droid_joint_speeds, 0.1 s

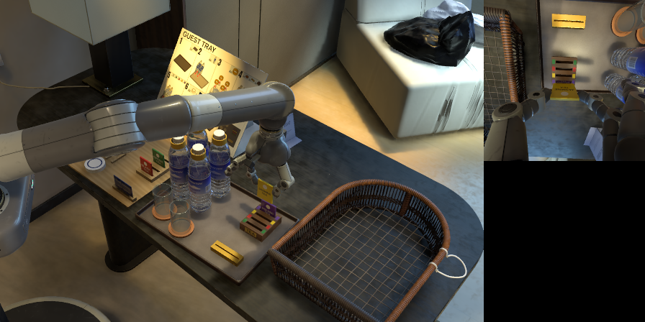R joints 19 65 54 60 -75 90 -131, 765 63 925, -2 1 -100, -65 76 2, 47, tips 0 -36 176, 30 108 170, 0 34 178, -30 108 169. Torso joints 749. Base. Camera 486 -960 1934, 15 74 -66, 98 -18 2

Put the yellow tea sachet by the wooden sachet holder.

[-0.03, 0.19, -0.09, 0.02, 0.01, -0.26, 0.13, 0.79, 0.000, 0.000, 0.000, 0.000, 0.000, 0.000, 0.000, 0.000, 0.000, 0.000, 0.000, 0.000, -0.001, 0.000, 0.000, 0.00]
